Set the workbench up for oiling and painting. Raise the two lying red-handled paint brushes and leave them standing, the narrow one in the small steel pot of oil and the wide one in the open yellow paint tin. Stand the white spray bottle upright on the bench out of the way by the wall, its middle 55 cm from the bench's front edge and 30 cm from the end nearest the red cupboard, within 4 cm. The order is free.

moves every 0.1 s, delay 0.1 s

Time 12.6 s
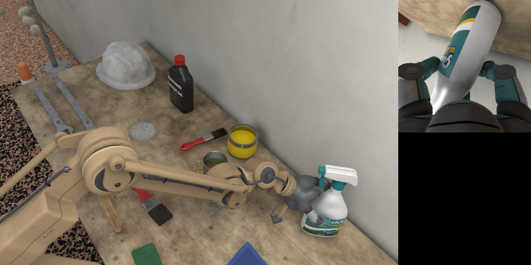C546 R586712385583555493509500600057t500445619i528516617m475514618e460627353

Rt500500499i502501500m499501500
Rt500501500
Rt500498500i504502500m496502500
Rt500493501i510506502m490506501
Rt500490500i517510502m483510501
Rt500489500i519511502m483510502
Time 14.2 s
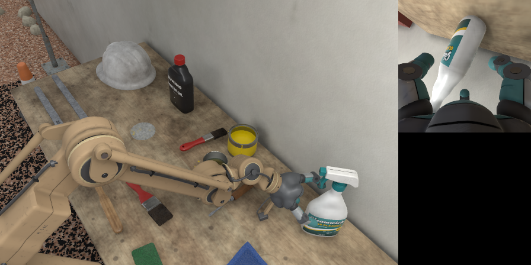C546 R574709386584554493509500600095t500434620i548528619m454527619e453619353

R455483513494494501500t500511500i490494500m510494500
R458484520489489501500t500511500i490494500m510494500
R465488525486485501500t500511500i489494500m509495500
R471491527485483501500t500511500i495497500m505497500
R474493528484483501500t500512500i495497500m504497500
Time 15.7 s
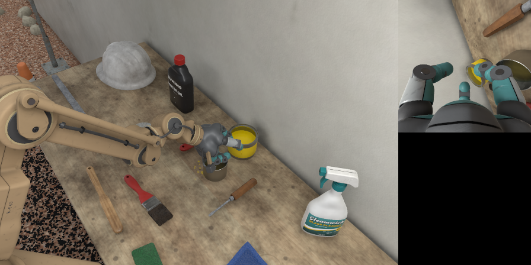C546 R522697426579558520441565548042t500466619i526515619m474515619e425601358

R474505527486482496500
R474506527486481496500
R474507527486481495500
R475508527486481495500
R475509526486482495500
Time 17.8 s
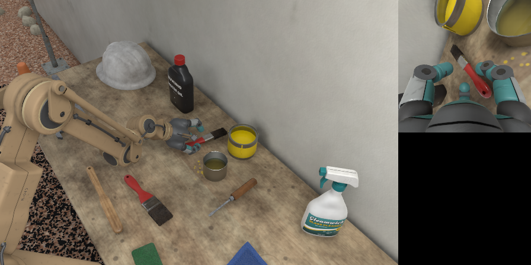C546 R497721458570560539448580471045t500466620i529517620m472516620e424615379

R500513509
R500511505
R500508501
R499505500
hold
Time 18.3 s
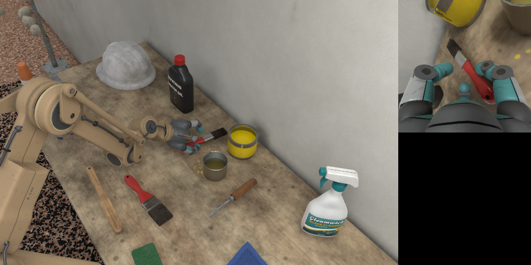C546 R497727462570560539448580471045t500466620i529517620m472516620e426621384

hold
hold
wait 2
R500502500
R500504499
R500505499
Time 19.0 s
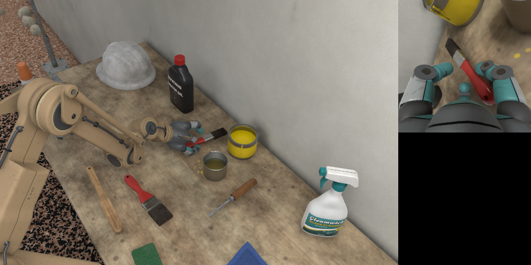C546 R496728462570560539448580471045t500466620i529517620m472516620e426621384

R500505500
R500505500
R500504500
R500499500
Ri501501500
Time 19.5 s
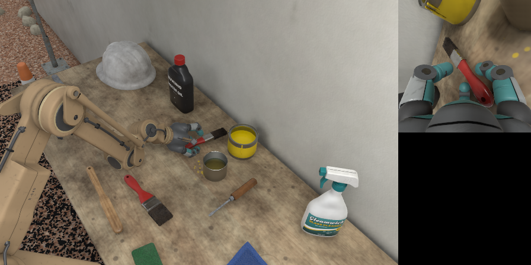C546 R496730462570560539448580471044t500466620i528516620m472516619e427623385

Rm499501500
hold
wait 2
R500501500t500503500i497499500m502499500
R500502500t500507500i494497500m506497500
R500504500t500510500i492495500m508495500
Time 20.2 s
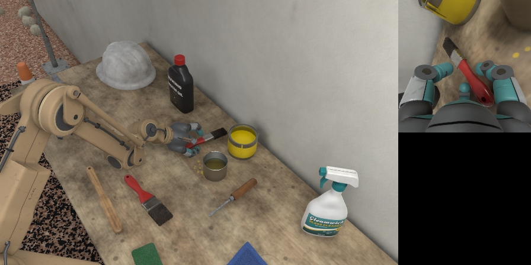C546 R496730462570560539448580471044t500468620i528516620m472516619e427623385

R501504500t500511500i490494501m510494501
R501504501t500512499i489493502m511493502
R501504501t500504498i493496500m507496500
R501504501t500506495i491495491m509495491
R502506501t500509492i485491483m515491483
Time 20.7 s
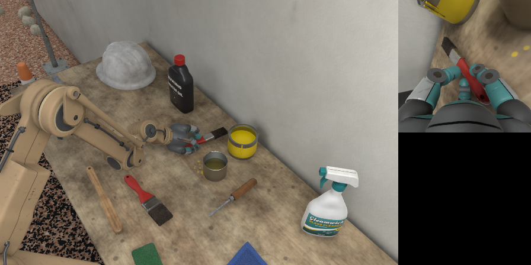C546 R496730462570560539448580471021t500481619i519511623m481511623e427623386

Rt500510492i482490481m518490481
Rt500508494i481489482m518489482
hold
Rt500502499
hold
Rt500500501
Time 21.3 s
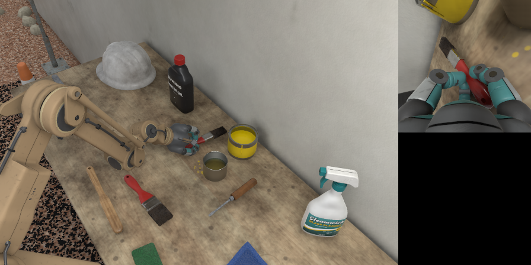C546 R496731462570560539448580471013t500491611i518510618m482510618e427624386

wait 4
Rt500500499
hold
hold
hold
Rt500500501
hold
hold
hold
Rt500500499
R500498500
R500490500
R500477500501501500500
R500466499502502501500t500500501
R500458497506506503500
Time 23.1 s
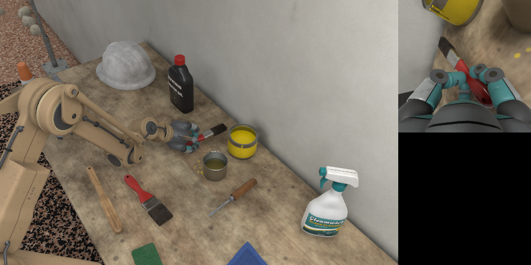C546 R496726462570560539447580471013t500492610i518511618m482511618e426620384

R500453494511512505500
R500453492515516507500
R500456492518518508500t500500499
R501458492519520509500
R501459492519520508500
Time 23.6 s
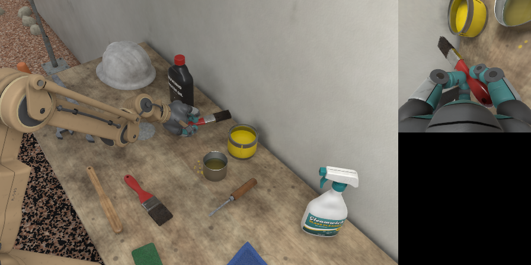C546 R496702459572560535435576502013t500492611i518511618m482511618e418606371

R501459491519519508500
R500459491519519508500t500500501
R500460491519520507500
R500462492519520507500
R501464492519519507500
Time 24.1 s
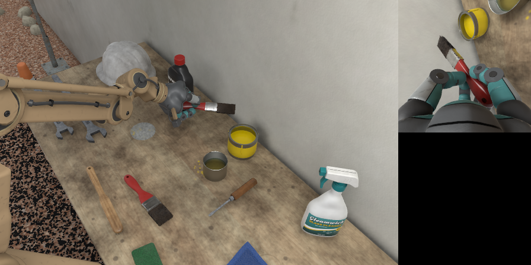C546 R497680455574560529435556551013t500491611i518511618m482511618e411596359

R501467491519519506500t500500499
R501472491519519506500
R500476492520520506500
R501480492520520505500
R500483492520519505500t500500501
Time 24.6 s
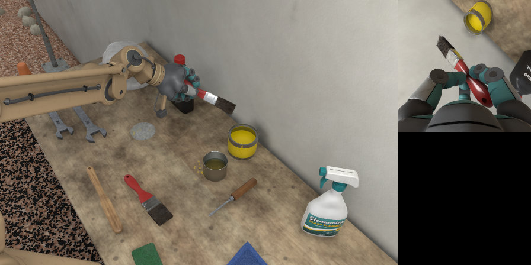C546 R497663450576560523456522587013t500492610i518511618m482511618e406592350

R500487491520519505500
R501491491520520505500
R501495492520520505500
R500499492520519504500t500500499
R500503491520519504500
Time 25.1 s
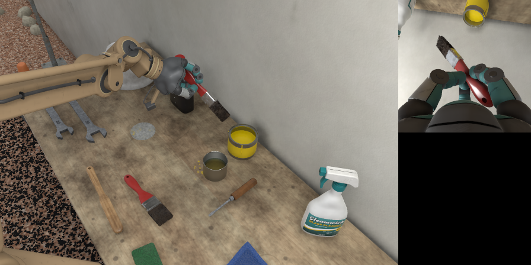C546 R497657446578560517491483598013t500491611i518511618m482511618e405591347

R500506491520519504500
R501510492520520503500
R501514492520519503500t500500501
R500517492520519503500
R500518491520519503500
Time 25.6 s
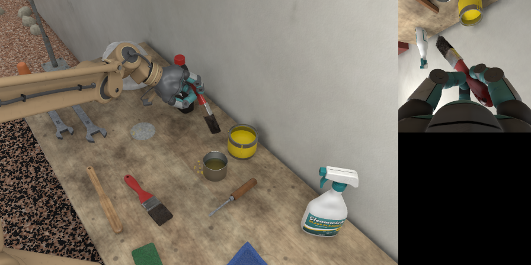C546 R497661441580559511527448581013t500491610i518511618m482511618e405591348

R500520491520520502500
R500521491520520502500t500500499
R500520492520519502500
R500519492520518501500
R500518492518517501500
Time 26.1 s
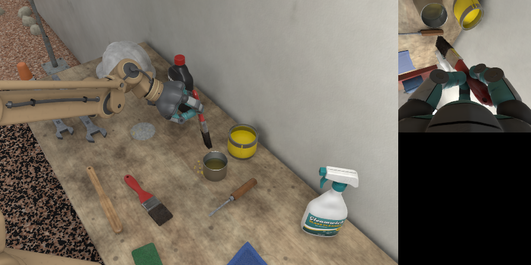C546 R498672436581559504552425541013t500492610i518511618m482510618e407593352

R500516493516515501500t500500501
R504515494513513500500
R509517495510510500500
R511515497507507500500
R511511499t500500499
